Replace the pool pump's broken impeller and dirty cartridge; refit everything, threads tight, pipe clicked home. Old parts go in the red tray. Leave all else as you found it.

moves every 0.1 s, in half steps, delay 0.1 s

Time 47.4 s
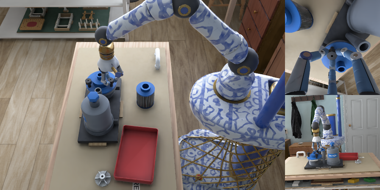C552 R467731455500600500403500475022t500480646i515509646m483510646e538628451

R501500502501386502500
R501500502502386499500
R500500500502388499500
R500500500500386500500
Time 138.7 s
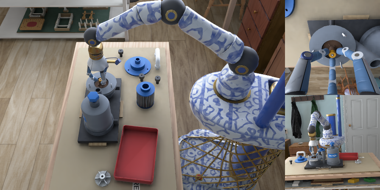C552 R454738462500600500449500414022t500482646i518510647m483510647e529643459

Rt500505500i495498500m505497500
Rt500499500i495498500m501500500
Rt500502499i498499499m503498498
Rt500508496i491495495m510494494
Rt500515493i485491490m517490490
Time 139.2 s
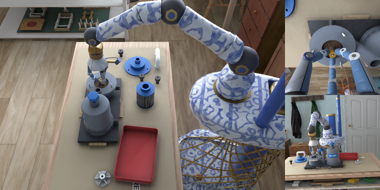C552 R454738462500600500449500414015t500484647i513507647m486508647e529643459

R502500499t500513494i486492492m516491491
hold
Rt500513494i486491492m516491491
Rt500514493i484490490m518490489
Rt500516492i482489489m520488488
Rt500516491i481488488m521488487
R501494497
R501488497
R502480499
R502472499
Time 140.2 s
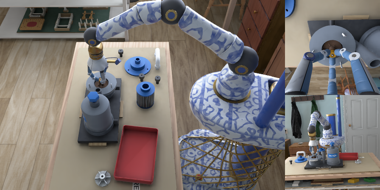C552 R454737462500600500449500414012t500486646i512507646m487507647e529642459

R502474499
R500486500
Rt500511495i487491492m514492492
hold
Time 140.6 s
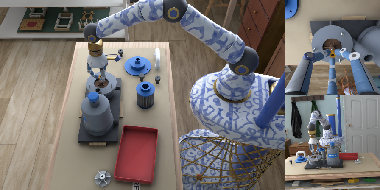C552 R454733462500600500449500414012t500486646i513507646m488507646e531640459

hold
R502482506t500510495i488493493m512492493
R502468514m511493494
R506472532t500509496i489494494m510494495
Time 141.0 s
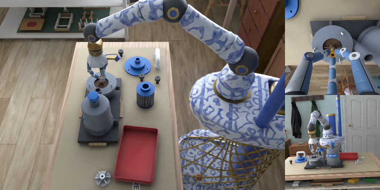C552 R454731463500600500449500414013t500486647i514507646m488507646e531639459

R510486551i490494494
R515496571t500508496i490494495m509494495
R517502583i491494495
R518510587
